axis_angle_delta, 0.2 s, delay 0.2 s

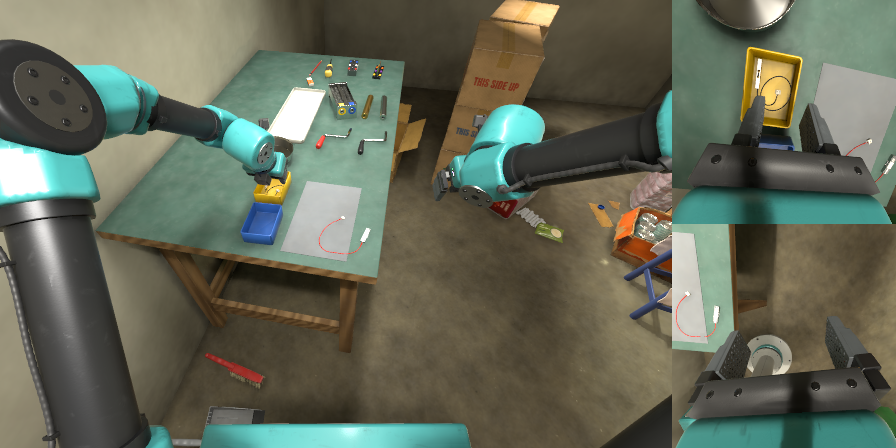R 538 -268 196, 41 -3 -91, 5 -100 5, 94. L 705 165 94, 51 -7 -86, -17 -98 -2, 45. Camera 48 0 648, 66 0 -75, 0 -100 0

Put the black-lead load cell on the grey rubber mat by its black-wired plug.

right position: 0.0 0.0 0.0
left position: 0.0 -0.4 -0.5; rotation: -0.43 0.88 0.22 2.3
